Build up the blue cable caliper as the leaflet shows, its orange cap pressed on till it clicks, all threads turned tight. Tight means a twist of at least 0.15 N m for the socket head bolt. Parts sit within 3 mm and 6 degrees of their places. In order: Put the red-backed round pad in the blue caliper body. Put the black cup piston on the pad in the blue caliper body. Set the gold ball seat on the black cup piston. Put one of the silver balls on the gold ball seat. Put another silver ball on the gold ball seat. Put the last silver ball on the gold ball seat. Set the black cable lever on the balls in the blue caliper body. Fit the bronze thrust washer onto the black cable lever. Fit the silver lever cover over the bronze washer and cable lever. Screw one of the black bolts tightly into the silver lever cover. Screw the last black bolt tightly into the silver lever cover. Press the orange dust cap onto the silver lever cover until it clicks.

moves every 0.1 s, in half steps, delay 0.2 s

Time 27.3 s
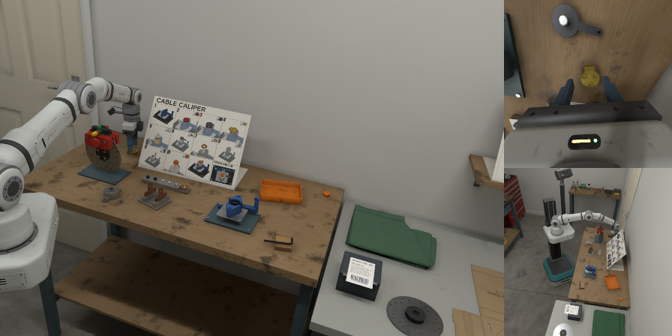C528 R390704654500600500505500600055e371619567

R501508503500502500500
R502516505500504500500
R502520505500504500500
R501518503
R500514500
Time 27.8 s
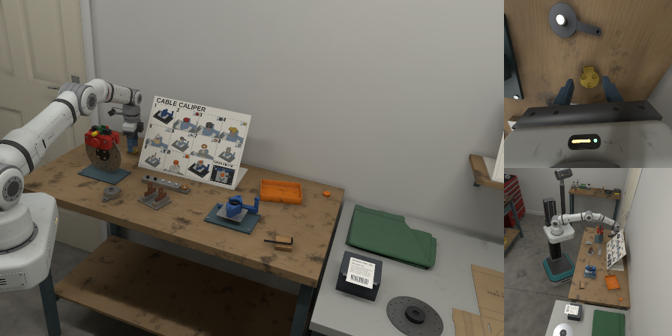C528 R390706655500600500506500600055e372622568

R500510500
hold
hold
hold
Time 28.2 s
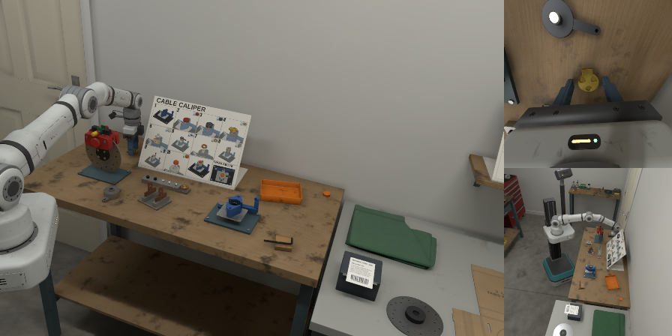C528 R390709655500600500507500600055e372623568

hold
R500500500500500500460
R500500500500500500460
R500500500500500500460
R500498500
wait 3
R500500500500500500460
R500500500500500500460
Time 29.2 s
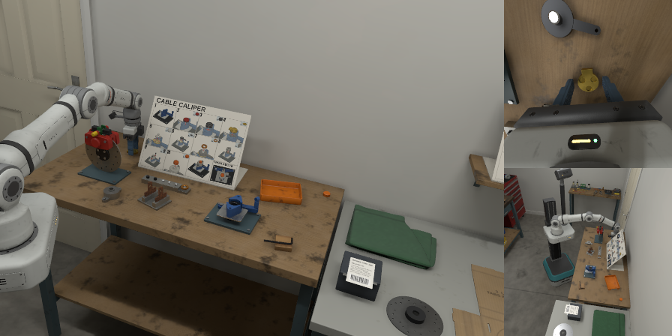C528 R390709655500600500507500600046e372623568

R500500500500500500490
R500498500500500500490
R500484500500500500490
R500464500
R500440500500502500500
